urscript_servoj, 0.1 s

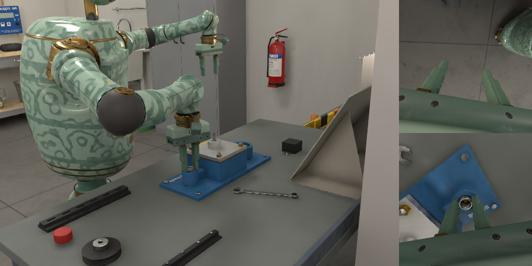R joints 77 59 -85 131 -140 106 99, 355 -229 67, 0 0 -100, -87 -50 0, 22. L joints 89 80 -70 103 137 -128 18, 420 462 212, 0 0 -100, -77 -63 0, 60. Torso joints 330. Base. Camera 415 -1245 491, -3 95 -31, 100 2 -4
servoj([1.3382, 1.0262, -1.4870, 2.2900, -2.4430, 1.8496, 1.7246]) # right
rq_move(203) # right
servoj([1.5575, 1.3894, -1.2170, 1.7897, 2.3961, -2.2421, 0.3171]) # left
rq_move(116) # left
set_torso([0.330])
set_base([0.000, 0.000, 0.0000])

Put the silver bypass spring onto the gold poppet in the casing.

servoj([1.3366, 1.0264, -1.4876, 2.2930, -2.4448, 1.8497, 1.7274]) # right
rq_move(168) # right
set_base([0.000, 0.000, 0.0004])
